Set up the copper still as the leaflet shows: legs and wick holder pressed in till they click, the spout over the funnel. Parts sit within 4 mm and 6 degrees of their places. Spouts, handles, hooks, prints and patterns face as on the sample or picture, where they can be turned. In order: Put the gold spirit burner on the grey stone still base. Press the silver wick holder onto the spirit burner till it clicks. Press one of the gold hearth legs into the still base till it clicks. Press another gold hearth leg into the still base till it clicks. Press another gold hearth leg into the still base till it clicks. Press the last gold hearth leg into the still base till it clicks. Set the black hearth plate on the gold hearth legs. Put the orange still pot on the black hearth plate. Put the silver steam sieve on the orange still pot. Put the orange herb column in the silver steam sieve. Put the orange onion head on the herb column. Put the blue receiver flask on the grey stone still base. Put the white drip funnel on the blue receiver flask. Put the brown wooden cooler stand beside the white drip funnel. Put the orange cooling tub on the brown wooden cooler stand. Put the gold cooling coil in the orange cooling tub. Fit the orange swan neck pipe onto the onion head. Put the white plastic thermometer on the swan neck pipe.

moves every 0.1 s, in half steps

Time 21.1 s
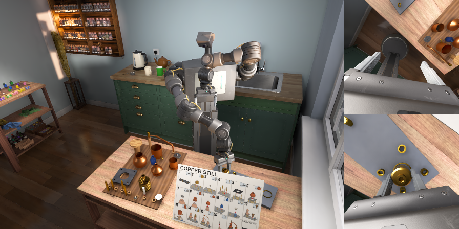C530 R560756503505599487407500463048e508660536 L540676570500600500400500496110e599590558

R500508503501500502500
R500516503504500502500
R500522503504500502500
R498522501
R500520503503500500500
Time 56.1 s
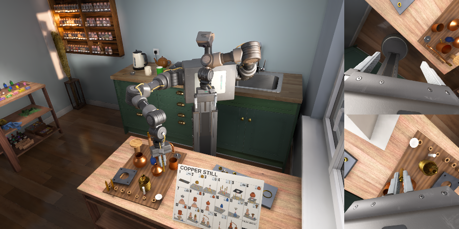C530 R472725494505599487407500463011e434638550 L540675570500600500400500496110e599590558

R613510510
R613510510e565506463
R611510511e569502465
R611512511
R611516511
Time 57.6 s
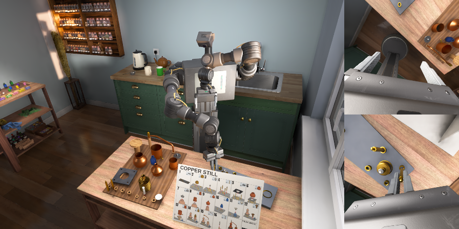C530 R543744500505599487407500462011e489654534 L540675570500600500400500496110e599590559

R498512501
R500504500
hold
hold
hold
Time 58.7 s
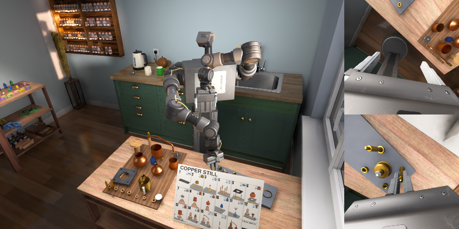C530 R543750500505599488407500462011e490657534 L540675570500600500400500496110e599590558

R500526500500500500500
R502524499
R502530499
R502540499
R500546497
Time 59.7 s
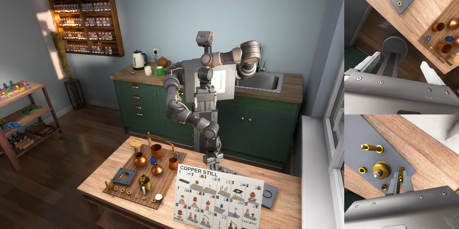C530 R543752500505599487407500463011e491659534 L539675572500600499400500496110e599590558

R500520497
R502508499
R502498499e502488499
R502496499
hold
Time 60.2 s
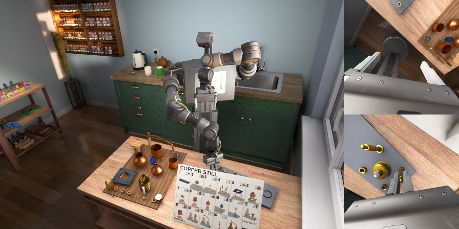C530 R543752500505599487407500462011e491658534 L540676570500600500400500496110e599590559

hold
hold
hold
R502496499503500500510
R502496499503500500509
hold
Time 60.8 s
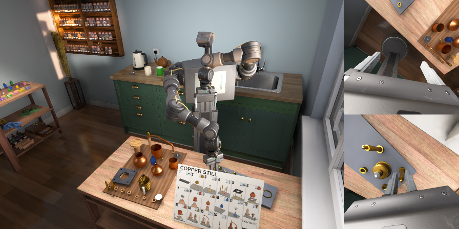C530 R543751500505599487407500462020e491658534 L540675570500600500400500496110e599590559

hold
hold
hold
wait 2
R500486500
R500470500
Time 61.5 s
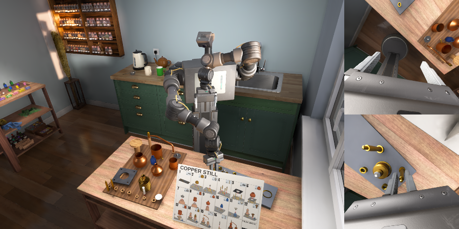C530 R543751500505599488407500462020e491657534 L540675570500600500400500496110e599590559

R494448499500502500500
R483438500500504500504
R458436497497508500500
R429446496497514500500
R405460494499518498500
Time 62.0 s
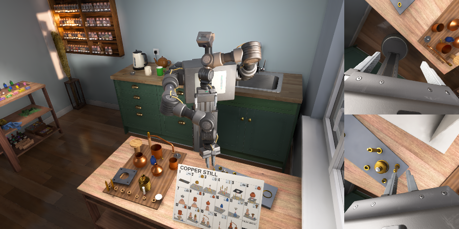C530 R536737499504599486405500468024e481648534 L540675570500600500400500496110e599590559

R390470493499522498500
R384478492497522500500
R384478492498522501500
R385480494498522501500
R385482494497524500500
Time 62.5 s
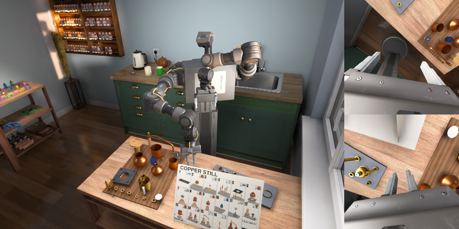C530 R507730498502599484401500486024e456644539 L540675570500600500400500496110e599590559

R382490494497524500500e412486536
R382496494497524500500
R382500494498522501500
R382502494498522501500
R381502492497524500500
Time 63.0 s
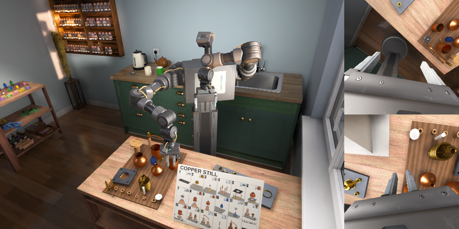C530 R477729496499598481400500507024e436643549 L540675570500600500400500496110e599590559

R382502494497524500500
R382502494497524502500
R382502494497522502500
R381500492497524502500
R381500492497524500500e462494536
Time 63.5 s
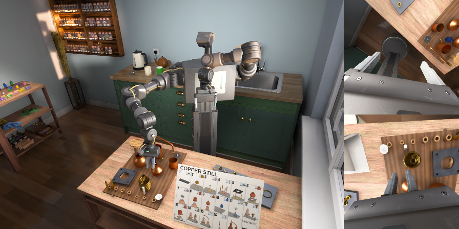C530 R447729495494598480404500527024e423644559 L540675570500600500400500496110e599590559

R381500492497524500500
R382500494497522502500
R381500495497522502500
R381502495497524502500
R380502493497524502500
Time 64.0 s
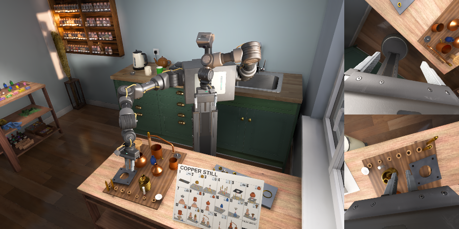C530 R417730494490597479411501546024e417644565 L540675570500600500400500496110e599590559

R382502494497524502500
R391506495497522502500
R405512494497518502500
R429530496500514503500
R455542497500510503500
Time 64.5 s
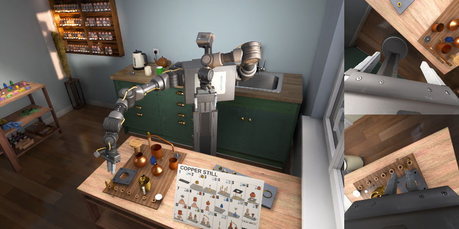C530 R391733493485597480421500561024e419648563 L540675570500600500400500496110e599590559

R479540498
R492528499
R500514500
hold
hold
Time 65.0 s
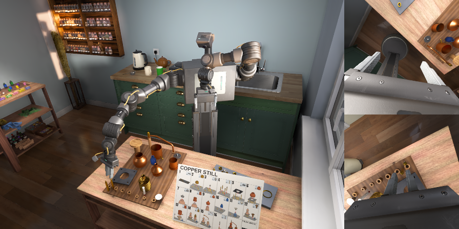C530 R388739492484597480422500562024e421653561 L540675570500600500400500496110e599590559

hold
hold
R500514500
R503528500
R503544500
R502550499
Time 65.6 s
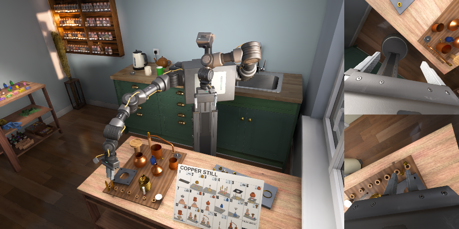C530 R389744492484597480422500562024e423656560 L540675570500600500400500496110e599590559

R500550500
R501542502
R503530500
R500520500
R500510500
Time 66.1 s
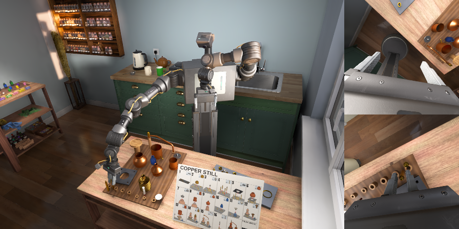C530 R389754492484597480422500562024e426663558 L540675570500600500400500496110e599590559

hold
hold
R500500500500500500476
hold
hold
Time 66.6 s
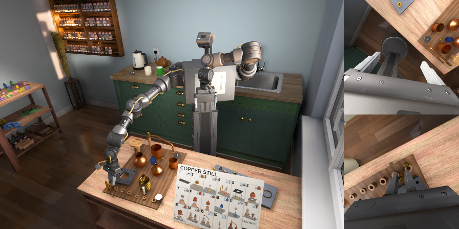C530 R389755492484597480422500562012e427664557 L540675570500600500400500496110e599590559

hold
hold
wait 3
R500484500
R503468500
R512448503500498500500
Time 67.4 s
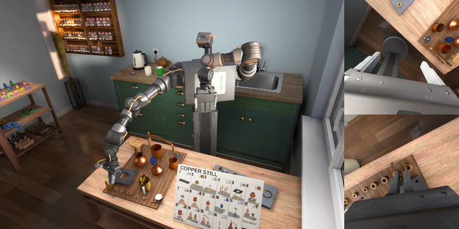C530 R389751492484597480422500562011e425662558 L540676570500600500400500496110e599590559

R527440509500496500500
R554438515500492500500
R580446520500488497500
R598454524502484499500
R608458526502482499500
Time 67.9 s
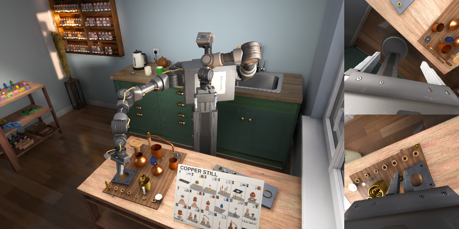C530 R406737496485597478416500554011e415650568 L539675570500600500400500496110e599590559

R612462526500480500500
R612466526500482500500e493476508 Le500500500
R612478526502482499500
R616488525502480499500
R618498524502480499500
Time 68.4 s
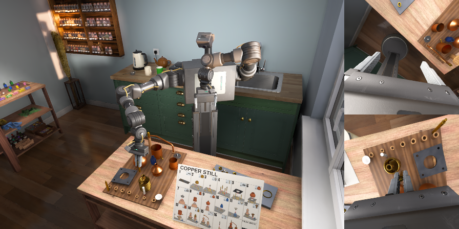C530 R434731502489596476408500540011e413646570 L540675570500600500400500496110e599590559

R620500522502480499500
R618500521502482499500
R619500518502482499500e540496457 Le500500500
R620500517500480500500e550494450
R619500515500480500500e557492447
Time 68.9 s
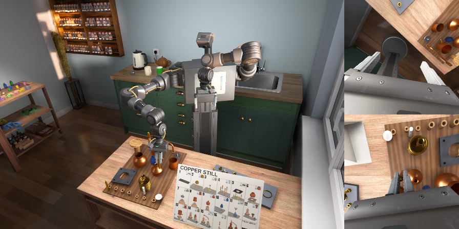C530 R464731507493596475403500524011e422646560 L540676570500600500400500496110e599590559

R621500514500480500500e566482445
R620498512502480499500e573478445
R618498511502480499500
R619498508500482500500
R619498505499482498500e591490451
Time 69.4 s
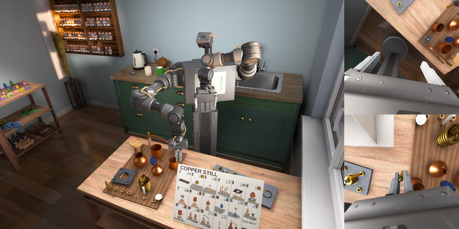C530 R494731509498597474400500507011e440643546 L540676570500600500400500496110e599590559

R621498504499480498500e601478454
R620498502500480500500e598482461
R621498501500480500500e602496466
R617500499500482500500e599502472
R619500498500480500500
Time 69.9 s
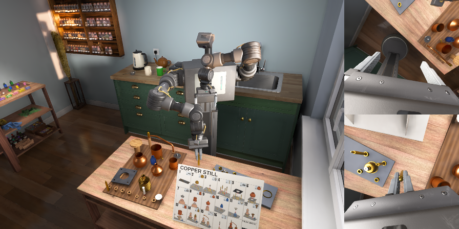C530 R525731509502597474400500490011e466640536 L540676570500600500400500496110e599590559

R620500497500480500500
R619498495500480500500
R618498494499482498500
R620498492499482498500
R615500493499482498500
